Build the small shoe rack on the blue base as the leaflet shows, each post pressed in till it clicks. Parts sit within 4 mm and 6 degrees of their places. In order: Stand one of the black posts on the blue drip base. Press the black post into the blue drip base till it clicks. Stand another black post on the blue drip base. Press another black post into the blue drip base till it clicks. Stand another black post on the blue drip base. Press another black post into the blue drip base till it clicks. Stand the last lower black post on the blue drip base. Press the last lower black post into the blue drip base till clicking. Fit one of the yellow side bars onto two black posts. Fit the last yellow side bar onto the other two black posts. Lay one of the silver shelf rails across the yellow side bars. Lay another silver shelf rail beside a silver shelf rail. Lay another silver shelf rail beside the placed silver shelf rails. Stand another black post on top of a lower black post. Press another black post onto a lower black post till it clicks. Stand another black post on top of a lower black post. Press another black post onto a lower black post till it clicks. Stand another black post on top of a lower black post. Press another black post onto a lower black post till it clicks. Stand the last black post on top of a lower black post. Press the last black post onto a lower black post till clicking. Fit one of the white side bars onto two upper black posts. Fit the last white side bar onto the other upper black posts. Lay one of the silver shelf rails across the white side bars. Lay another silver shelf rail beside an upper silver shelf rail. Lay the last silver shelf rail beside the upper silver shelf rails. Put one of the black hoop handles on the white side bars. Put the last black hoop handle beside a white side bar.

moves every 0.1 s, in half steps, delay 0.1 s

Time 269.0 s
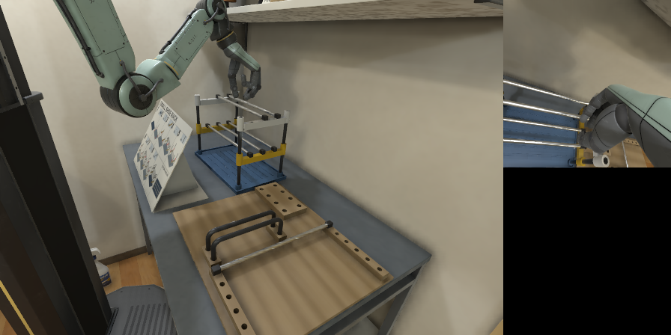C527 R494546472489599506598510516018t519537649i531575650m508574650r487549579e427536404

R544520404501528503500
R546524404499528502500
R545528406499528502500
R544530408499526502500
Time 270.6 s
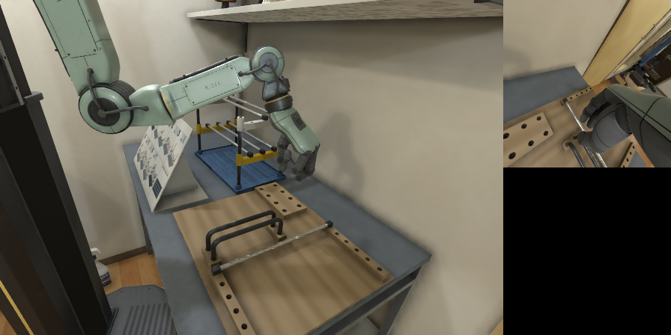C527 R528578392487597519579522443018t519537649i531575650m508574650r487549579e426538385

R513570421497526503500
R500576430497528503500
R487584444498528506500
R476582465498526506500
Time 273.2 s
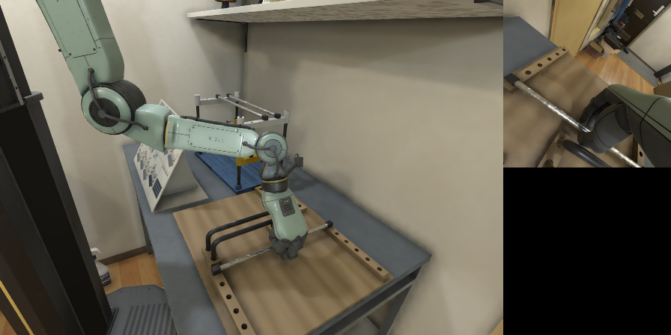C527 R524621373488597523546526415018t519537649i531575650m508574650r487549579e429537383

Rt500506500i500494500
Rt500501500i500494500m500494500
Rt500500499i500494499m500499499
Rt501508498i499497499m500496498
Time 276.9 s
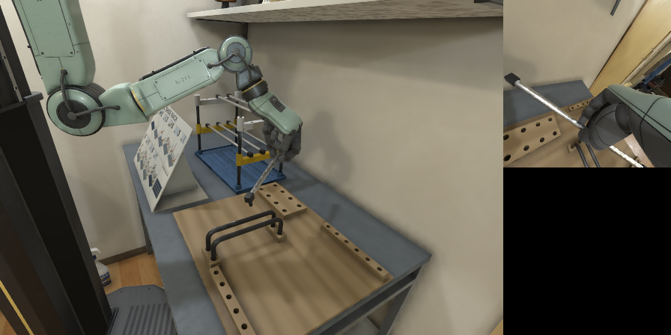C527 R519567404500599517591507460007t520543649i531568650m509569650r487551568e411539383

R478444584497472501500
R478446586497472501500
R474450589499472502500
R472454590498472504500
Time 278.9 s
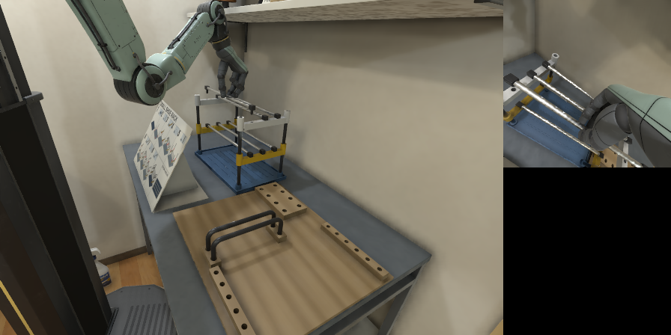C527 R479552494480597487583524550007t519543649i531568650m508569650r486552567e430531417

R502514501
hold
hold
hold
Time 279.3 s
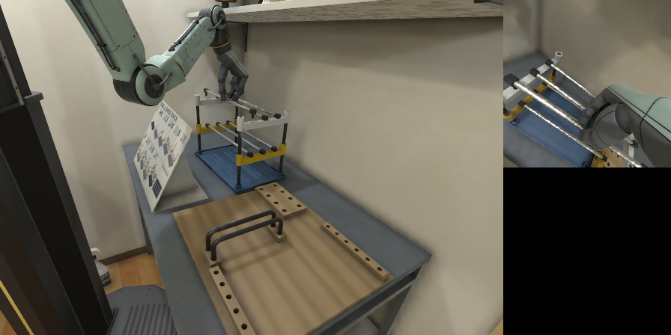C527 R479554495479597487582524552007t519543649i531568650m508569650r486552567e430531417

R500504500
R500508500501502498500
R500510500
R497508501
hold
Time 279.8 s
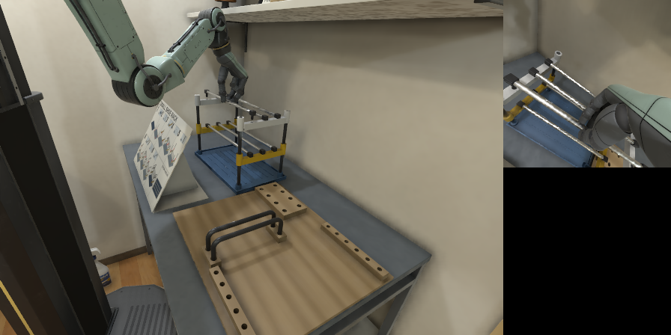C527 R479556495480597488583523551007t519543649i531568650m508569650r486552567e429532416

R500502500
hold
hold
Ri498490496
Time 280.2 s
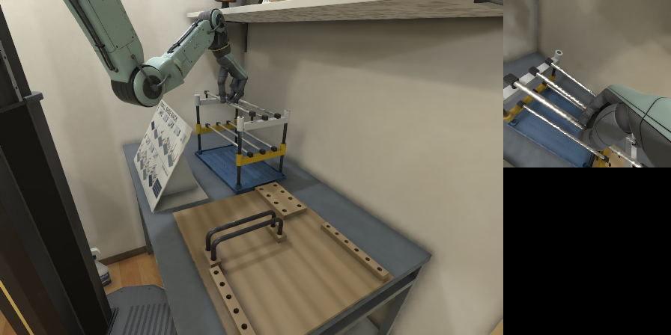C527 R479556495480597488583523551007t519543649i531568650m508569650r486552567e429532416

hold
R500502500
R500506500
R500508500
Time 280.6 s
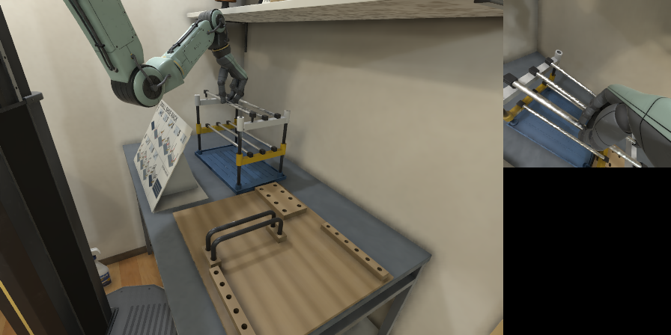C527 R479557495480597488583523551007t519542649i531568650m508569650r486552567e429532416

R500506500
R500504500
R500506500
hold
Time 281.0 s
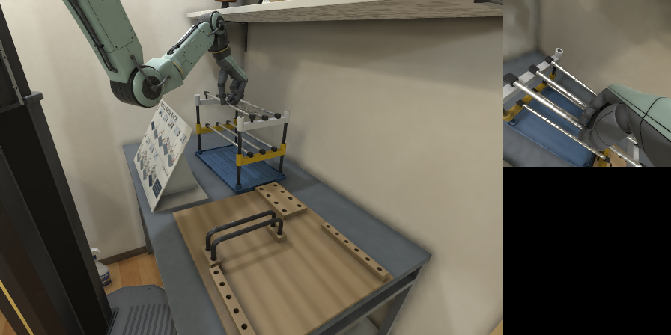C527 R479559495480597488583523551006t519542649i531568650m508568650r486552567e429532415

hold
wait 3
R500500500498500499500
R499502502
R499502502498500499500
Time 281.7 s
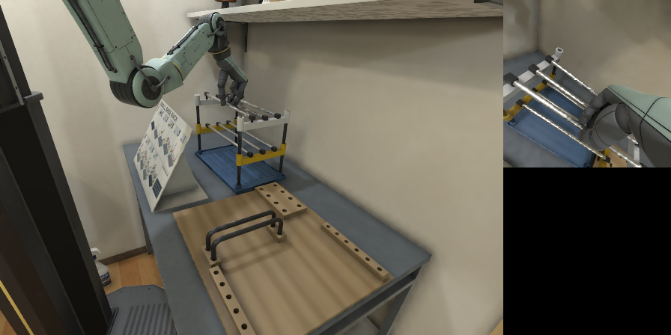C527 R479559495480597487583523551006t519542649i531568650m508568650r486552567e429532415

R500500500
hold
hold
R500502500
R500506500
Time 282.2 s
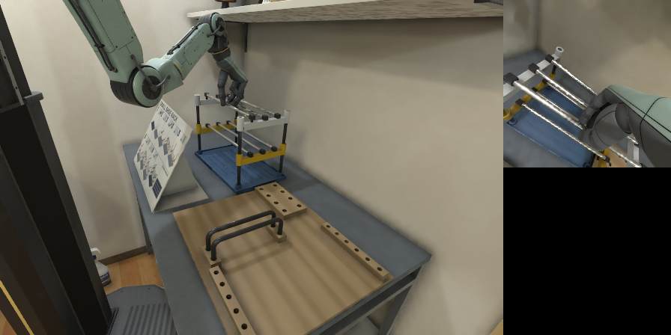C527 R479559495481597487583524551006t519542649i531568650m508568650r486552567e429532416

R501510498
R499510497
R498508499t502509498i499495498m500496498
Rt500499500i500500501m500499500
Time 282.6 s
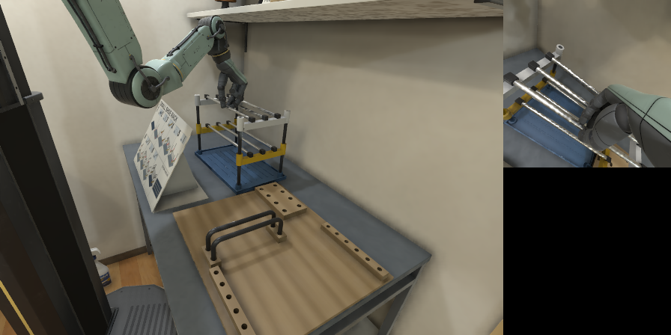C527 R479561495480597487583524551007t519542649i531568650m508569650r486552567e428533415

Ri500501500m500501500
hold
Rt500500499i500501499m500501499
Rt500499500i500501500m500501500
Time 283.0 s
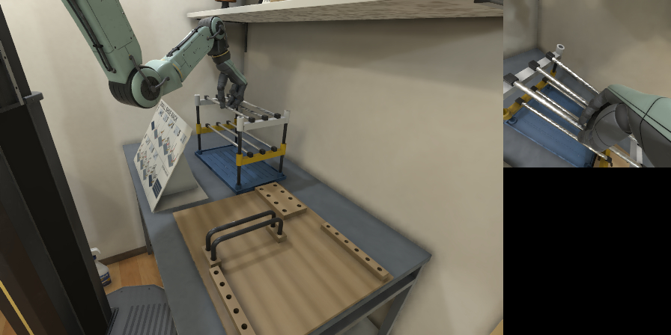C527 R479562495481597487583524551010t519540649i531569650m508570651r486552567e428533415

Rt500495500i500505500m500506500r500500501
Rt500496500i500505500m500505500r500498506
Rt500498500m500503500
Rt500501500r500499506
Ri499500500r500499506
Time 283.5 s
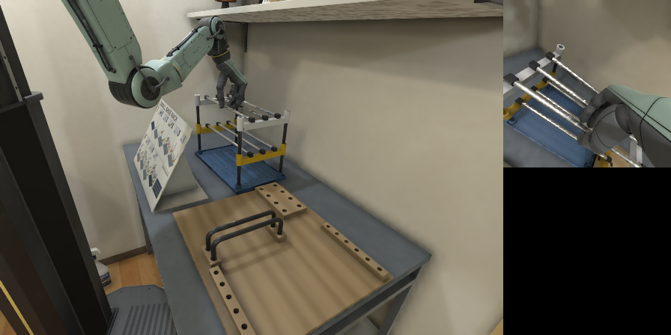C527 R479561495481597487583524551019t519536649i531574650m508575650r487550572e428533415

Rr500499506
hold
Rr500499503
hold
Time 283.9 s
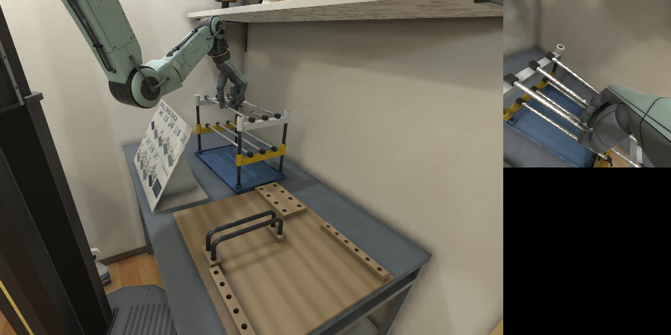C527 R479561495481597487583524551018t519538649i530574650m508575650r487549579e428533415

R502492501
R502480501
R500472500500498500500
R499474497503494499500
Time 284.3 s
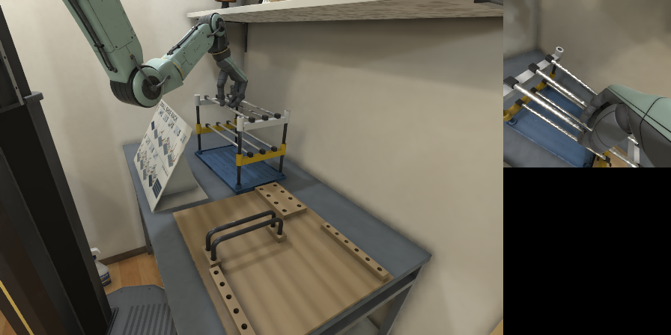C527 R479558495481597487583523551018t519538649i530574650m508575650r487548580e429532415

R494476493506488501500
R487476485508482501500
R482476477513476501500t500498500i500502500m500502500
R479476469514472502500
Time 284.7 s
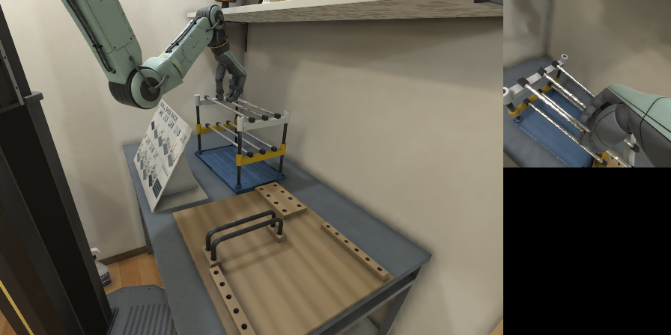C527 R477552492482598491575519563018t519537649i530575650m508575650r487548580e428534412

R477478462514470502500
R476478459515470500500
R477480457515468500500
R476482455515468500500
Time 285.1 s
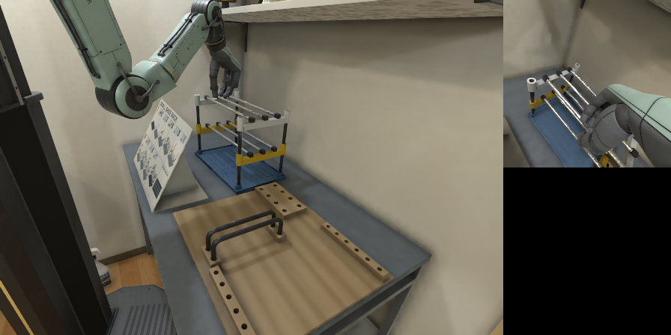C527 R472548485484599498560512579021t519536649i530576650m508576650r487548580e425536404

R477484453515470500500
R475486452515470500500
R478488455513470499500
R480492461511474500500
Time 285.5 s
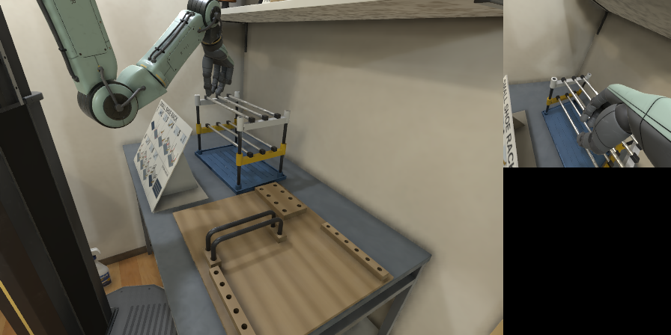C527 R466544474485599507537500593022t519536649i530576650m508577650r487548580e419538391

R485496469509480500500
R492496479504488500500
R495498487502492501500
hold
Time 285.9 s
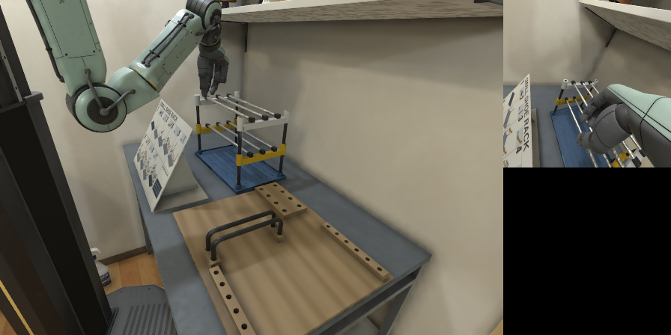C527 R464543469484598509528495596022t519536649i530576650m508577650r487548580e416539388

R501500498
hold
hold
B500500498
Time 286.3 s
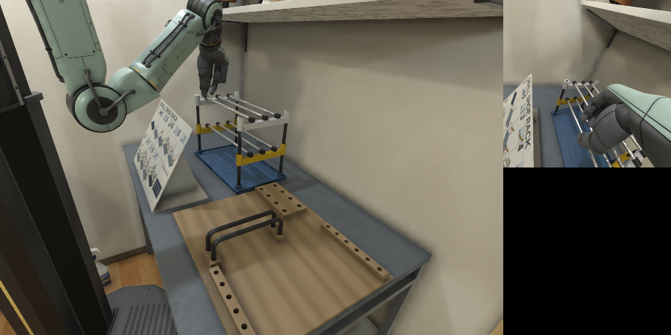C527 R464543469484598509526495596022t519536649i530576650m508577650r487548580e416539388

B500500494
B500500487
B500500479
B500500472
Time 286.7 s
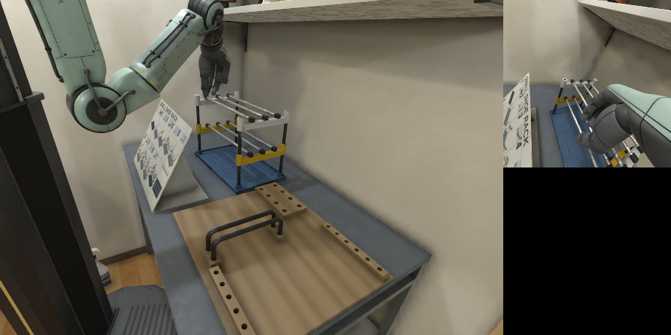C527 R466543467484598510529495596022t519536649i530576650m508577650r487548580e416539388

B500500467
R501500498 B500500461
B500500455
B500500450
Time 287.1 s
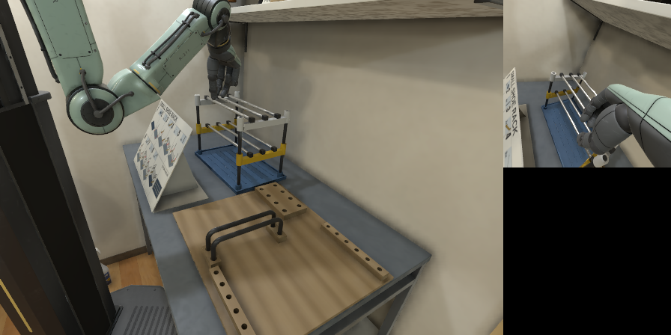C527 R477543456485598512541495591022t519536649i530576650m508577650r487548580e417539384

B500500446
B500500442
B500500439
B500500436
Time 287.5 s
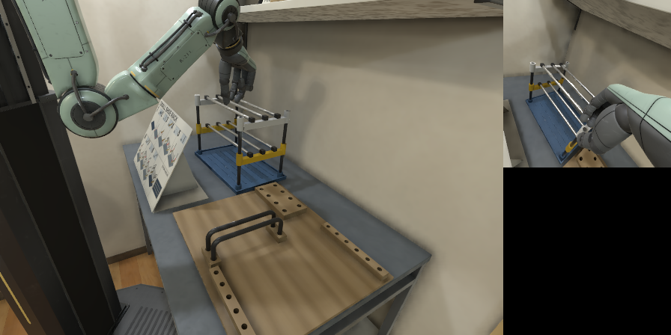C527 R487543442487598514554495584022t519536649i530576650m508577650r487548580e417539381

B500500434
B500500433
B500500433
B500500433
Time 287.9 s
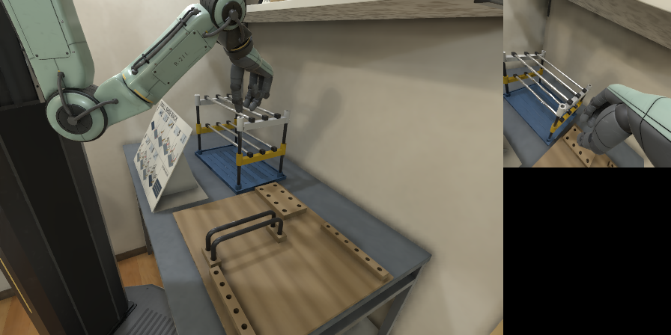C527 R498543421490598516570495571022t519536649i530576650m508577650r487548580e416539375

B500500433
B500500435
B500500437
B500500440
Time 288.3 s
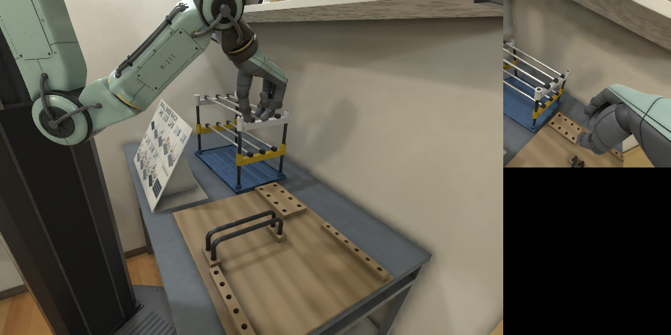C527 R503543399494598518583495556022t519536649i530576650m508577650r487548580e415539370

B500500444
B500500449
B500500454
B500500458
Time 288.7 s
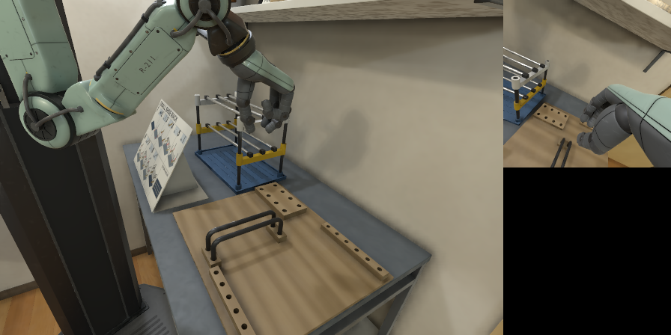C527 R505543380497598519591495541022t519536649i530576650m508577650r487548580e412539366

B500500464
B500500470
B500500477
B500500484
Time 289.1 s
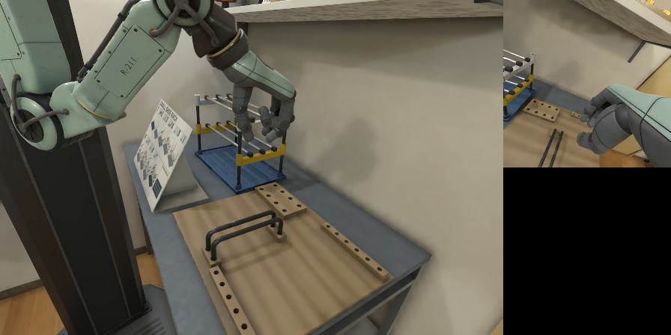C527 R504543368499598519595495531022t519536649i530576650m508577650r487548580e411539364

R501500502 B500500491
B500500496
hold
B500500498
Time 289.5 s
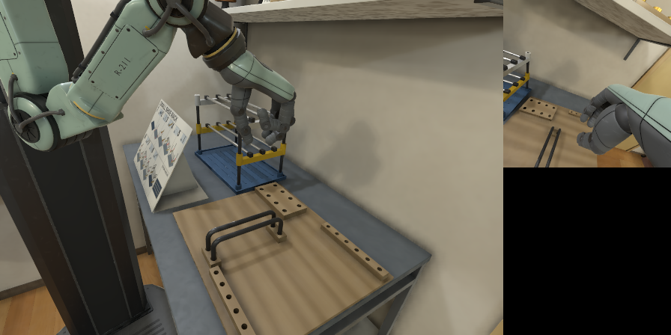C527 R504543365499598519596495529022t519536649i530576650m508577650r487548580e410539363

B500500496
B500500494
B500500493
B500500492
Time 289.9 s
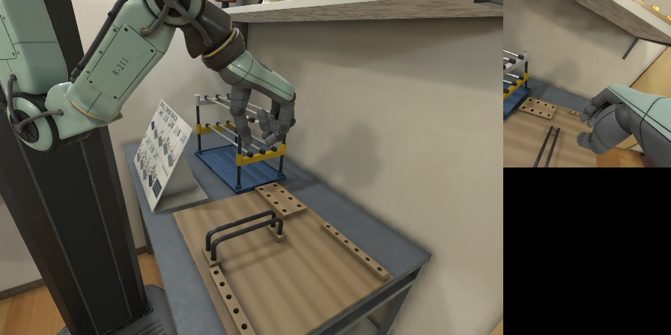C527 R504543364500598519596495527022t519536649i530576650m508577650r487548580e410539363

B500500490
B500500489
B500500488
B500500487
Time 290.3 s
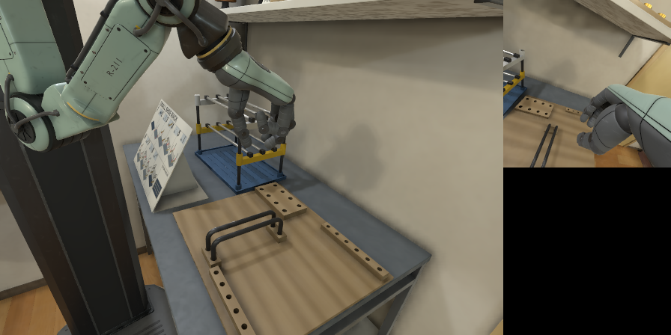C527 R503543360500598519597495524022t519536649i530576650m508577650r487548580e409539362

B500500486
B500500485
B500500484
B500500484
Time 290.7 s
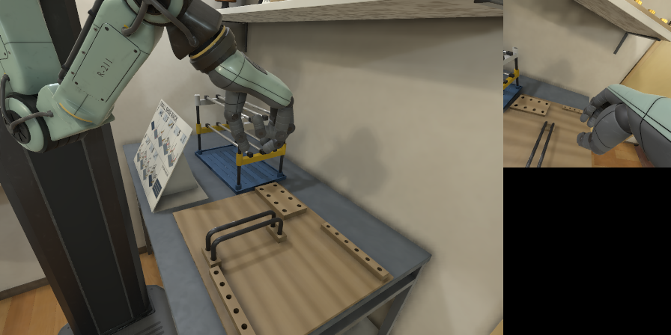C527 R502543355501598519598495520022t519536649i530576650m508577650r487548580e408539361

B500500483
B500500483
B500500483
B500500483
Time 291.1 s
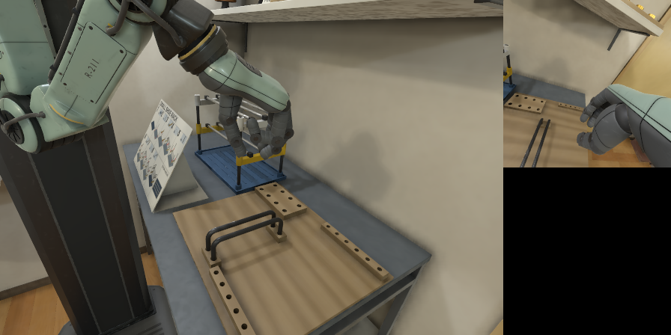C527 R500543349502598519599495514022t519536649i530576650m508577650r487548580e407539360

B500500482
B500500482
B500500483
B500500484
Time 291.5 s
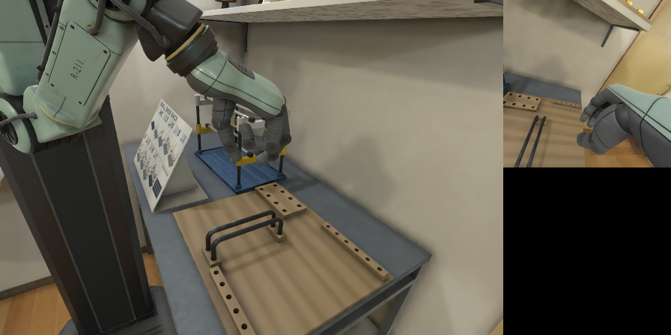C527 R499543344503598519599495510022t519536649i530576650m508577650r487548580e406539360

B500500484
B500500485
B500500486
B500500487
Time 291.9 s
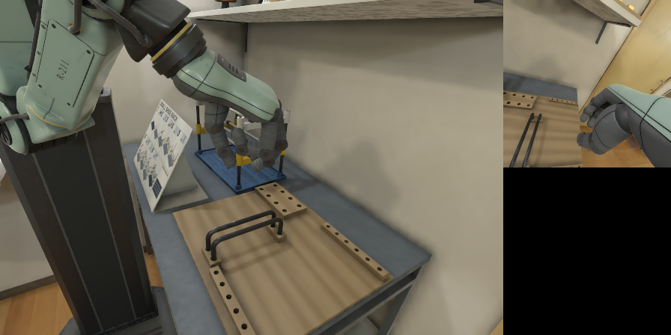C527 R497543338504598518600495505022t519536649i530576650m508577650r487548580e405539359

B500500487
B500500488
B500500490
B500500492
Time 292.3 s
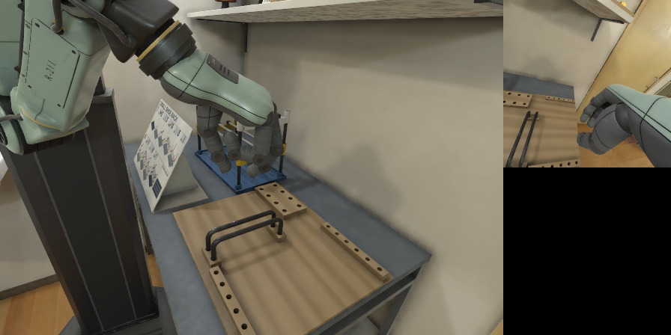C527 R495543334505598518600495501022t519536649i530576650m508577650r487548580e404539358

B500500493
B500500494
B500500495
B500500497
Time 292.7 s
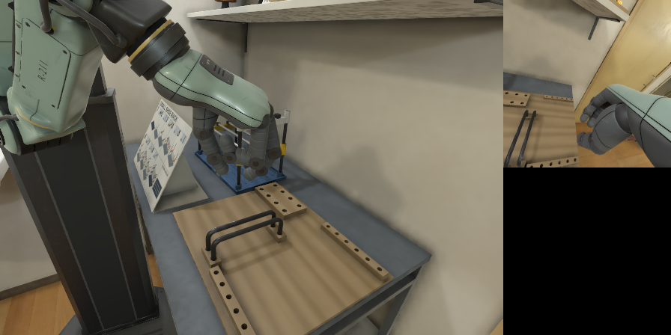C527 R494543332505598518600495499022t519536649i530576650m508577650r487548580e404539358

hold
hold
hold
hold
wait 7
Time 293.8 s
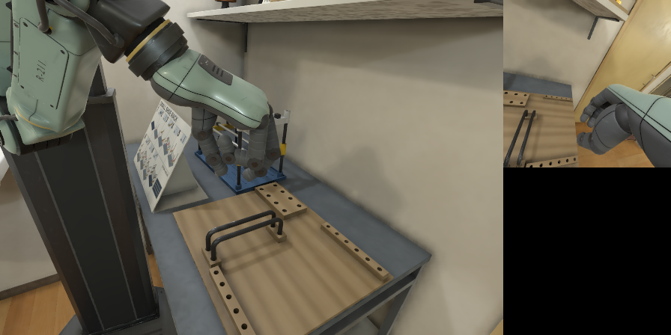C527 R494543332505598518600495499022t519536649i530576650m508577650r487548580e404539358

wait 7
B504500500
B515500500
B529500500
B540500500
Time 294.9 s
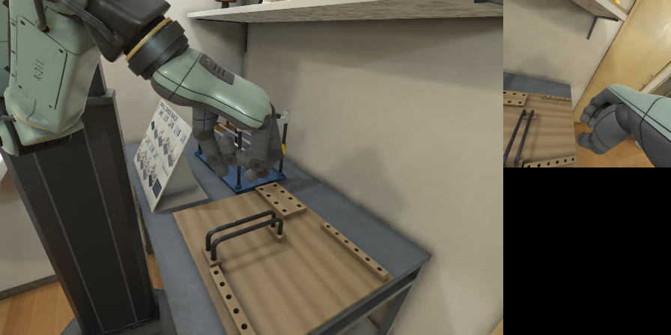C527 R495543329505598517600495499022t519536649i530576650m508577650r487548580e405539356

B547500501
B550500501
B547500501
B539500500
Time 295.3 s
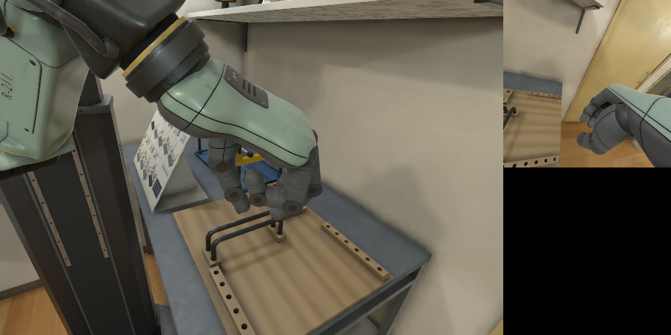C527 R503543308505598518600495499022t519536649i530576650m508577650r487548580e412539337

B528500500
B514500500
B503500504
B499500513
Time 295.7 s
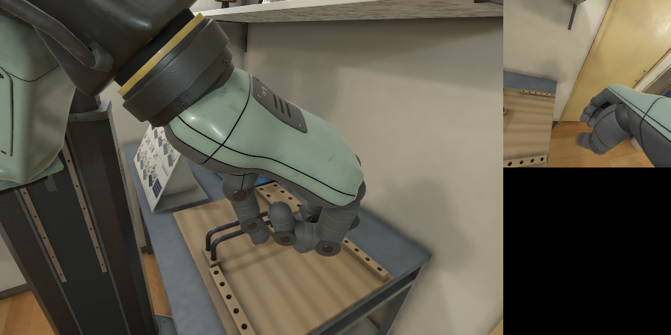C527 R507544299505598519600495499022t519536649i530576650m508577650r487548580e416539325

B499500525
R502500501 B500500537
B500500546
B500500553
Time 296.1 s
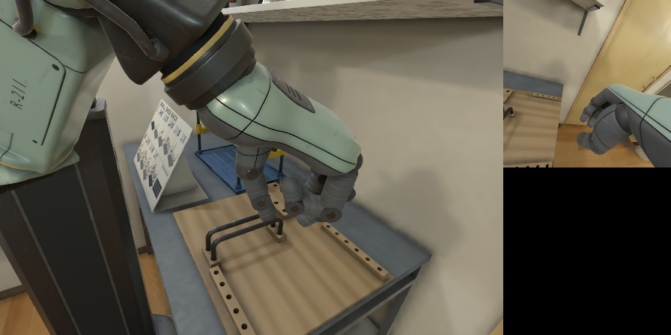C527 R510543309503598518600495508022t519536649i530576650m508577650r487548580e418539327

B500500558
B500500560
R500500503 B500500560
B500500558
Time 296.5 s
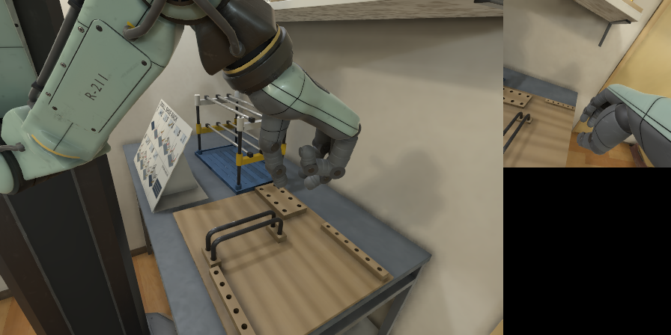C527 R516543329500598519597495525022t519536649i530576650m508577650r487548580e421539329

B500500553
B500500546
B500500537
B500500526
